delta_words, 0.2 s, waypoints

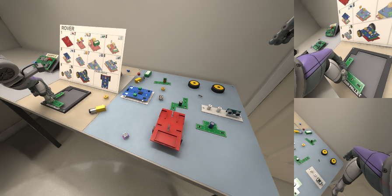R 366 73 282, 0 100 0, 9 0 100, 96, tips 15 -12 123, 21 106 124, 4 106 125, -13 107 122. L -432 310 359, 9 100 4, 61 -2 -79, 10, tips 15 -32 124, 24 -57 125, 7 -58 125, -10 -41 62. Head 5 41. Camera 340, 0 65 76, 100 0 0

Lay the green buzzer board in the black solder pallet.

R right 0t500500500 L down 4 close 10t500497499i500501500m500502499r500500500
